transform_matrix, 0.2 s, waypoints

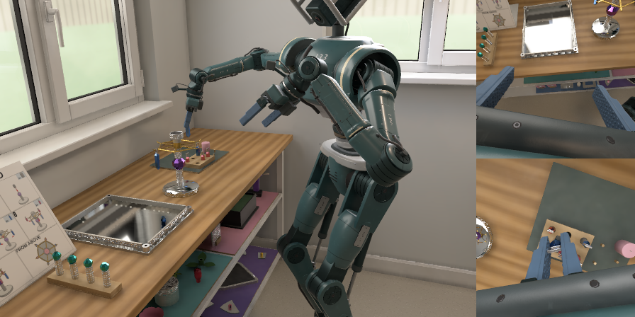R 448 -496 187, 30 -6 -95, -20 -98 0, 15. L 388 194 356, 59 -43 -68, -76 -60 -27, 110. Base. Camera 792 1293 660, -29 -90 -33, -95 31 -3
right matrix: 0.933 -0.201 0.300 0.448 -0.192 -0.980 -0.059 -0.496 0.305 -0.002 -0.952 0.187; gripper: 0.015
left matrix: 0.290 -0.755 0.588 0.388 -0.674 -0.597 -0.434 0.194 0.679 -0.271 -0.682 0.356; gripper: 0.110
base: 0.000 0.000 0.000

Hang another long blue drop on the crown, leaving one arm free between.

right matrix: 0.951 -0.054 0.305 0.456 -0.052 -0.999 -0.014 -0.484 0.305 -0.002 -0.952 0.203; gripper: 0.000
left matrix: 0.290 -0.755 0.588 0.388 -0.675 -0.597 -0.434 0.194 0.679 -0.271 -0.682 0.356
